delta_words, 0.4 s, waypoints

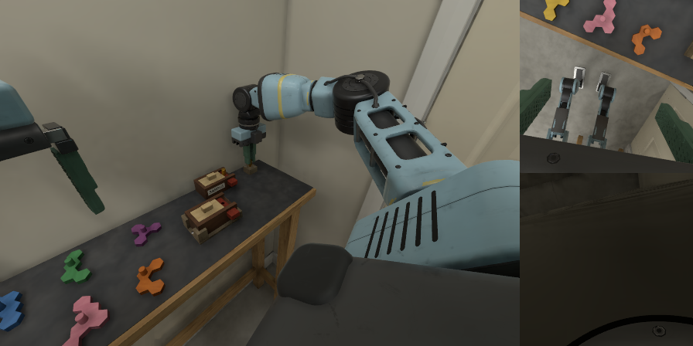R -35 341 602, 0 100 0, 72 0 70, 13. L -218 143 111, 0 100 0, 58 0 81, 110. Base. Camera 393, 0 55 83, 100 0 0

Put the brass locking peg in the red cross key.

R up 21 near 2 tipaway 0 close 13 B500500500
